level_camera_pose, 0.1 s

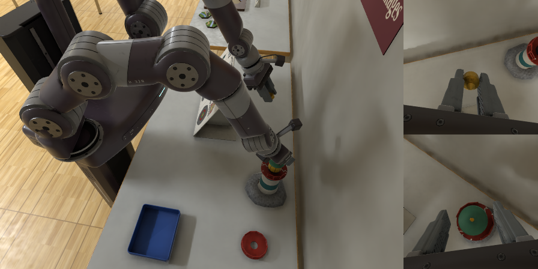R 229 666 449, 49 80 34, 58 0 -81, 68. L 219 615 653, 52 85 -10, -51 21 -83, 24. Base. Camera 917, -2 78 62, 100 3 0
R557667362549580534558500419068 L555654413552585490449521417024 B500500500

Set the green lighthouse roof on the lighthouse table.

R557672362549580535558500418068 L555654413552585490449522417015
